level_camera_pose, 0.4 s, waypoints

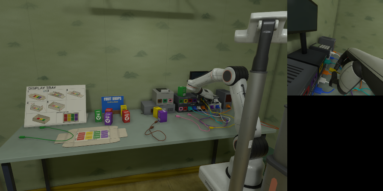R 528 471 1437, 11 88 46, 97 -20 14, 0, tips 27 52 153, 26 80 157, 9 65 88, -15 61 79, -32 59 71. Base. Camera 1391, 0 27 96, 100 -1 0
R632618609511588546597480514000t500500500i500500500m500500500r500500500l500500500 B500500500

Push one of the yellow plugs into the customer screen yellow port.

R632618612516589544595474519000t501509497i502489493l501500500
